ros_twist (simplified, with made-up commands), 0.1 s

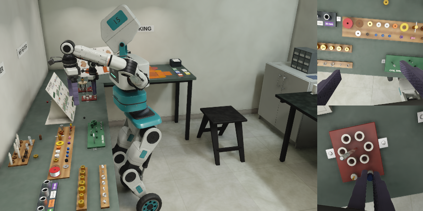R 177 -501 44, 0 0 -100, -54 -84 0, 13. L 474 393 368, 0 0 -100, 0 -100 0, 128. Base. Camera 662 1777 899, -40 -83 -39, -90 43 1

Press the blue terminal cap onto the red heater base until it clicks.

right_twist: {linear: {x: 0.004, y: 0.001, z: -0.024}, angular: {x: 0.00, y: 0.00, z: 0.00}}
right_gripper: {position: 0.000}
left_twist: {linear: {x: 0.000, y: 0.000, z: 0.000}, angular: {x: 0.00, y: 0.00, z: 0.00}}
left_gripper: {position: 0.128}
cmd_vel: {linear: {x: 0.000, y: 0.000}, angular: {z: 0.00}}
